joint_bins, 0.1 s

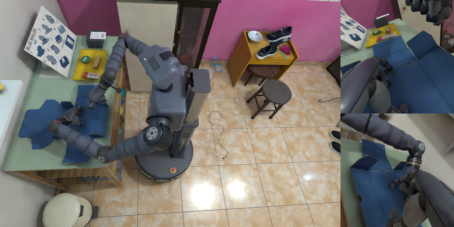R joints 73 47 -79 134 48 -62 46, 433 -42 119, 14 12 -98, 69 70 18, 28, tips 16 17 107, 16 77 108, 6 43 74, -10 40 66, -21 39 60. L joints 53 8 -40 58 87 -87 -48, 542 -21 18, -36 -21 -91, -9 98 -19, 47, tips 14 -2 114, 14 -85 118, 6 -44 74, -10 -40 66, -21 -39 59. Torso joints 605. Base. Camera 88 562 1184, -8 -47 -88, -100 1 8

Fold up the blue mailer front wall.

123 118 122 134 100 105 154 89 128 128 128 128 128 128 128 128 128 128 128 128 128 128 128 128 128 128 128 128 128 128 130 128 128 128 128 128 128 128 128 128 128 128 128 128 128 128 127 128 128 128
